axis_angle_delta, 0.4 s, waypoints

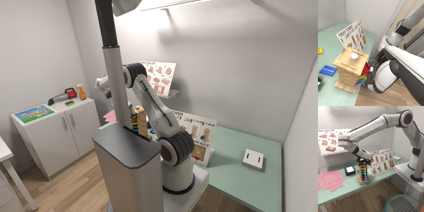R 211 508 1044, 23 -2 -97, 1 -100 2, 12, tips 24 43 155, 25 90 157, 9 62 103, -14 57 91, -31 56 82. Base. Camera -332 -283 1561, 66 62 -42, 66 -75 -5

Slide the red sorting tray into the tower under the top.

position: -5.0 -0.2 1.8; rotation: 0.43 0.90 0.03 0.5; gripper: 2.9; thumb: -0.1 -1.2 0.1; index: -0.1 1.1 0.1; middle: 0.0 0.0 0.2; ring: 0.0 0.0 0.2; little: 0.0 0.0 0.2
base: 0.0 0.1 0.0
